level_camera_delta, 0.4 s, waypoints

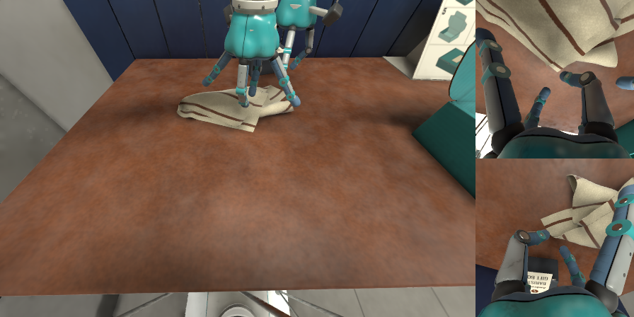R 118 168 435, 0 100 1, -96 -1 26, 26, tips 0 -20 123, 96 0 108, 0 20 123, -92 0 112. L 22 172 291, -1 100 -1, 36 1 93, 26, tips 0 20 123, 94 0 110, 0 -19 123, -90 0 114. Base. Head 0 52. Camera 255, 0 79 61, 100 0 0

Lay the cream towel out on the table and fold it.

R500524501500500500499t500500500i500500500m500500500r496500496 L500524500t500500500i503500497m500499500r496500496 B500500500
